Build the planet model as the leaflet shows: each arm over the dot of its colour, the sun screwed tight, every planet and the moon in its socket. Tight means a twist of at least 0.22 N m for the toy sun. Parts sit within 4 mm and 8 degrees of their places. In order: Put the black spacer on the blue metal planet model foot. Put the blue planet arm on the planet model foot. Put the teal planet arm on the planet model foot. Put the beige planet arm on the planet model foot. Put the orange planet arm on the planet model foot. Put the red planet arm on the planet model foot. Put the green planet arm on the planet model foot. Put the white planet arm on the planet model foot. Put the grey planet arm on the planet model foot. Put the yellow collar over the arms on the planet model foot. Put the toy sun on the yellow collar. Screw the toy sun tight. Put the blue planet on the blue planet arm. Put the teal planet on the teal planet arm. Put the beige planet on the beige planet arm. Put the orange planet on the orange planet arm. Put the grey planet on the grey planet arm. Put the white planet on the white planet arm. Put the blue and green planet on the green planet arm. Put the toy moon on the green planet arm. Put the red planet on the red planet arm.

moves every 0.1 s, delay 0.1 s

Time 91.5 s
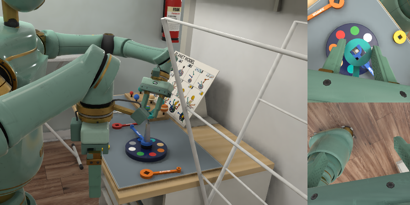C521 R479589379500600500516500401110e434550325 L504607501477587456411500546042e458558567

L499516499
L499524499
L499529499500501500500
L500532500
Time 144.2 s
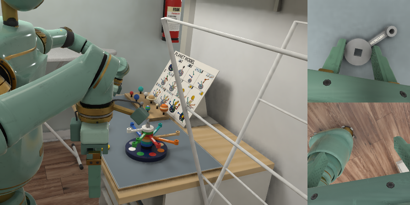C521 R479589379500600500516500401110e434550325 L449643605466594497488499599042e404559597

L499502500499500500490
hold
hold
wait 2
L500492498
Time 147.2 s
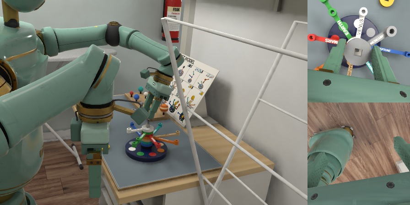C521 R479589379500600500516500401110e434551325 L503607502468594486460500592042e465545554

hold
L499503501
L499507501500499500500
L500509501
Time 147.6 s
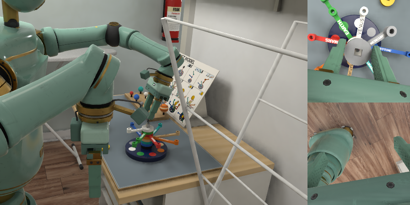C521 R479589379500600500516500401110e434551325 L503608502468594486460500592042e465545555

L500509501
L499509500
L499509500
L500509500
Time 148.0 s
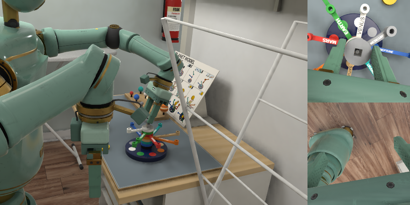C521 R479589379500600500516500401110e434551325 L503612502468594486459500591042e465548555

L500509500
L499509500
L499509500
hold
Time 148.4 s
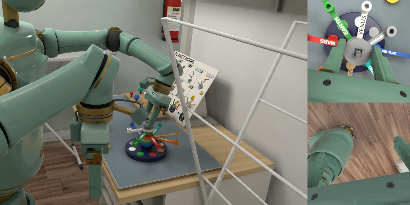C521 R479589379500600500516500401110e434551325 L503616502468594486459500591042e466551555

hold
hold
L499500501500500500514
hold
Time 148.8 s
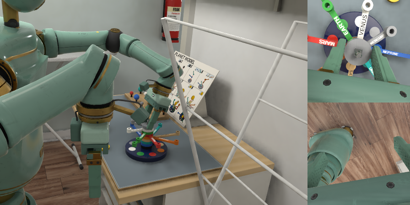C521 R479589379500600500516500401110e434551325 L503617502469594486459500591042e466551554

hold
hold
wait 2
L500489500
L497480500500498500500
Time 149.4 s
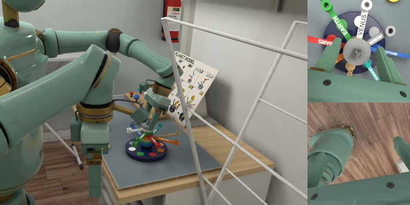C521 R479589379500600500516500401110e434551325 L503618502468594486459500591056e466551555

L482482499499490502500
L465491499498481504503
L453499499497473505500
L445505499496468506500
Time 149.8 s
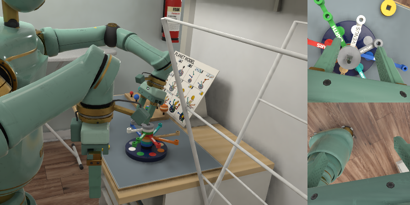C521 R479589379500600500516500401110e434551325 L496611502469593480446500584059e461547562

L442510498495466505500
L445514498494467504500
L455526498494473504500
L468536499496481503503
